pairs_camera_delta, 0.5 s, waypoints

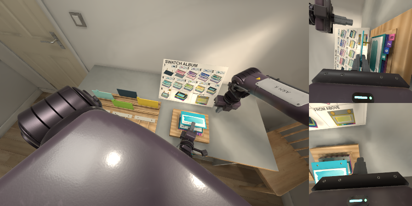R 384 47 675, 1 52 85, 98 17 -11, 0. L 227 129 661, 45 -61 65, -5 71 70, 5. Base. Head 39 58. Camera 753, 0 -53 -85

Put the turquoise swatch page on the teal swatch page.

R: position x=+0 y=+1 z=+0 rotation rx=+0.0 ry=+0.1 rz=+0.5 | L: position x=+1 y=+4 z=+5 rotation rx=+0.0 ry=+0.1 rz=+0.1 grip=-5 | base forward=+0 left=+0 turn_left=+0.0
